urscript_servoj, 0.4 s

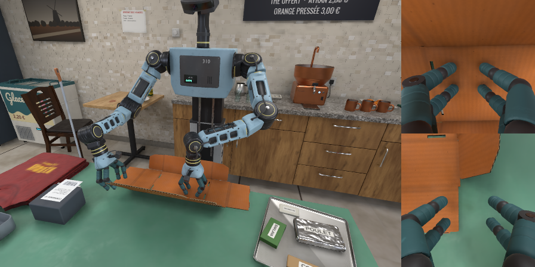R joints 25 24 -15 72 48 -90 7, 510 -248 824, 1 35 -94, 100 -1 0, 56, tips 19 -36 131, 19 36 131, -19 36 131, -19 -36 131. L joints 51 22 -82 82 55 -78 150, 442 66 798, 0 0 -100, -1 -100 0, 31, tips 19 23 131, 19 -24 131, -19 -22 131, -19 23 131. Torso joints 773. Base. Camera 1094 264 1364, -88 -23 -41, -26 97 2
servoj([0.4375, 0.4258, -0.2697, 1.2617, 0.8435, -1.5649, 0.1222]) # right
rq_move(128) # right
set_thumb([0.019, -0.036, 0.131]) # right
set_index([0.019, 0.036, 0.131]) # right
set_middle([-0.019, 0.036, 0.131]) # right
set_ring([-0.019, -0.036, 0.131]) # right
servoj([0.8822, 0.3875, -1.4233, 1.4340, 0.9515, -1.3605, 2.6251]) # left
rq_move(185) # left
set_thumb([0.019, 0.023, 0.131]) # left
set_index([0.019, -0.024, 0.131]) # left
set_middle([-0.019, -0.022, 0.131]) # left
set_ring([-0.019, 0.023, 0.131]) # left
set_torso([0.773])
set_base([0.000, 0.000, 0.0000])

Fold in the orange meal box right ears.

servoj([0.3940, 0.3740, -0.3181, 1.3233, 0.8001, -1.5450, 0.1851]) # right
rq_move(127) # right
servoj([0.8767, 0.3840, -1.4272, 1.4206, 0.9516, -1.3534, 2.6185]) # left
rq_move(188) # left
set_index([0.019, -0.022, 0.131]) # left
set_ring([-0.019, 0.024, 0.131]) # left
